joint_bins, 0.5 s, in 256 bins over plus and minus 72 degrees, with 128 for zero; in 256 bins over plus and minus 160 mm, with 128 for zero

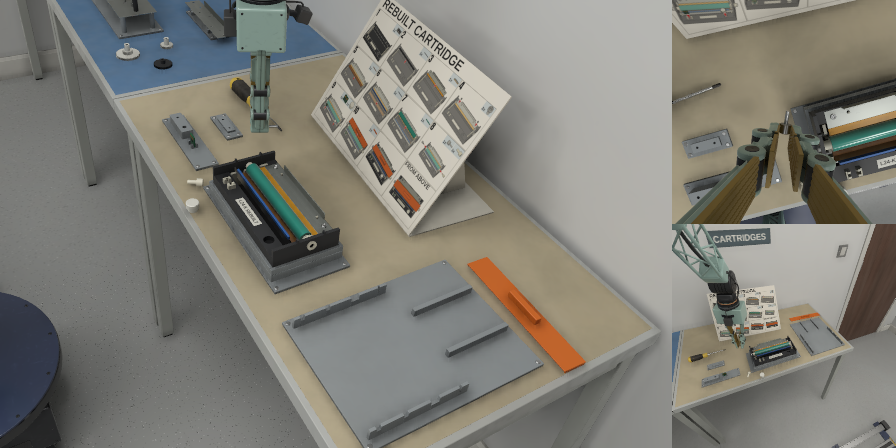R joints 21 29 112 0 39 3, 673 -241 110, 0 0 -100, -40 -92 0, 13. Torso joints 14. Base. Camera 197 -1220 818, 43 62 -66, 86 -50 8

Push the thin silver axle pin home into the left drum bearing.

130 126 134 127 124 205 0 128 128 128 128
